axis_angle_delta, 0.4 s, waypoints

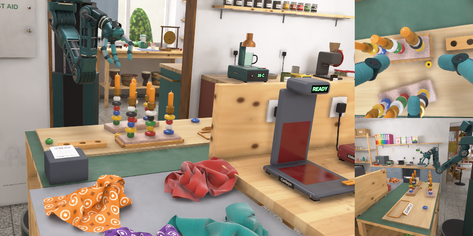R 414 353 340, 34 35 -87, -6 -92 -39, 69, tips 0 -43 153, 37 22 152, -37 21 153. Base. Camera 1950 678 525, -97 -5 -26, -7 100 6

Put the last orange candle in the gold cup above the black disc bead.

position: -0.4 -0.4 -0.3; rotation: 0.70 -0.68 0.20 0.9; gripper: 7.0; thumb: 0.0 0.0 0.0; index: 0.0 0.0 0.0; middle: 0.0 0.0 0.0
base: 0.0 0.0 0.0
